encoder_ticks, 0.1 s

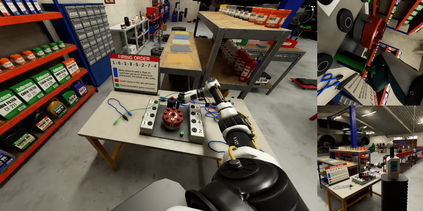R joints 33 53 56 113 -87 -158, 536 -477 144, 88 28 -39, -32 95 -4, 0, tips 17 36 106, 19 56 108, 6 46 63, -10 43 56, -22 42 51. Torso joints 365. Base. Head -30 42. Camera 76 -47 651, 62 -37 -69, -50 -87 1
2418,2649,2681,3335,1056,246,0,17,36,106,19,56,108,6,46,63,-10,43,56,-22,42,51,365,0,0,2048,1707,2527

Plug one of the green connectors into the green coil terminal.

2405,2653,2711,3305,1074,318,0,21,57,92,24,34,91,6,46,63,-10,44,55,-22,42,51,365,0,0,2048,1707,2527
